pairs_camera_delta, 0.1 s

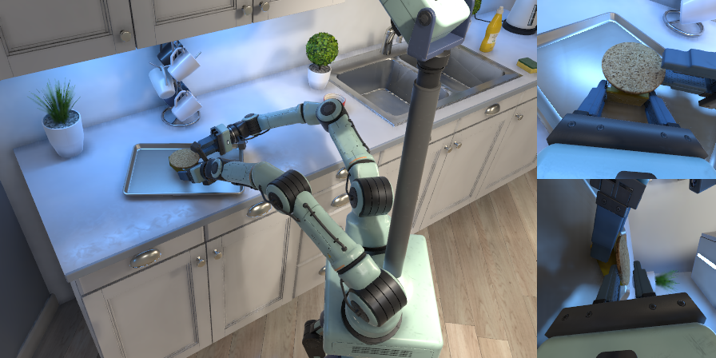R -243 -94 1625, -84 45 -32, -8 -68 -73, 26. L -259 -27 1603, -58 0 81, 74 -42 53, 65. Camera 1070, 4 -75 -66

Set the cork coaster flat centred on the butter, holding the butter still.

R: grip=+11 | L: position x=+0 y=+0 z=+0 rotation rx=+0.0 ry=+0.0 rz=+0.1 grip=-1
